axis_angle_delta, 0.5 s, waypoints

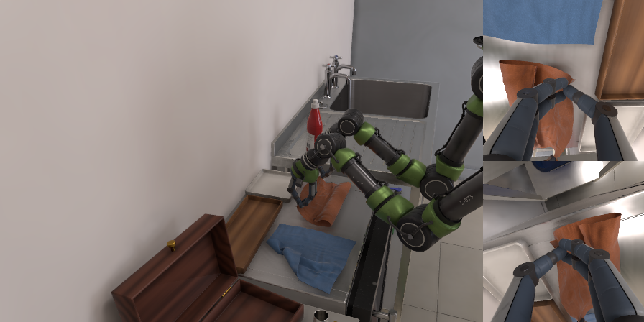R 556 -303 56, 7 0 -100, -94 34 -7, 0, tips 0 -4 145, 12 2 147, -12 2 147. L 604 -85 62, 7 -1 -100, 98 -17 7, 0, tips 0 8 145, 12 -2 147, -12 -2 147. Base. Camera 413 1146 856, 27 -85 -46, -96 -28 -5

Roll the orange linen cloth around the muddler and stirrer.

right position: -6.4 1.0 1.7; rotation: -0.16 -0.99 0.00 7.8; thumb: 0.0 1.0 -0.5; index: 0.0 -0.9 -0.4; middle: 0.0 -0.9 -0.4
left position: -7.9 1.4 2.2; rotation: -0.08 -1.00 0.00 7.5; thumb: 0.0 -1.1 -0.5; index: 0.0 0.8 -0.4; middle: 0.0 0.9 -0.4
base: 0.0 0.0 0.0
